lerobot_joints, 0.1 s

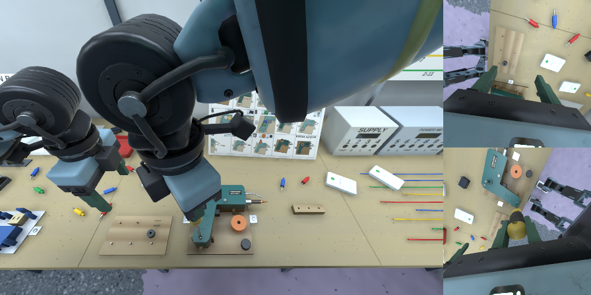R joints 161 3 -106 109 -51 68 145, 330 50 238, 0 -1 -100, -80 -60 0, 31. L joints 127 57 -88 127 -80 95 -19, 397 235 178, 0 0 -100, 100 0 0, 80. Torso joints 392. Base. Head 0 45. Camera 201 0 497, 71 0 -71, 0 -100 0
{"right_j1.pos": 161.1, "right_j2.pos": 2.9, "right_j3.pos": -105.6, "right_j4.pos": 109.1, "right_j5.pos": -50.6, "right_j6.pos": 68.5, "right_j7.pos": 145.2, "right_grip.pos": 28, "left_j1.pos": 126.9, "left_j2.pos": 56.8, "left_j3.pos": -87.8, "left_j4.pos": 127.5, "left_j5.pos": -80.1, "left_j6.pos": 94.9, "left_j7.pos": -18.6, "left_grip.pos": 72, "t1.pos": 391.5, "forward.pos": 0.0, "left.pos": 0.0, "turn_left.pos": 0.0, "pan.pos": -0.1, "tilt.pos": 45.0}

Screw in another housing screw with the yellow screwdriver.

{"right_j1.pos": 154.3, "right_j2.pos": 5.0, "right_j3.pos": -98.7, "right_j4.pos": 108.5, "right_j5.pos": -56.1, "right_j6.pos": 75.4, "right_j7.pos": 133.3, "right_grip.pos": 0, "left_j1.pos": 126.9, "left_j2.pos": 56.8, "left_j3.pos": -87.8, "left_j4.pos": 127.5, "left_j5.pos": -80.1, "left_j6.pos": 94.9, "left_j7.pos": -18.6, "left_grip.pos": 72, "t1.pos": 391.8, "forward.pos": -0.2, "left.pos": 0.2, "turn_left.pos": 0.0, "pan.pos": -0.1, "tilt.pos": 44.9}
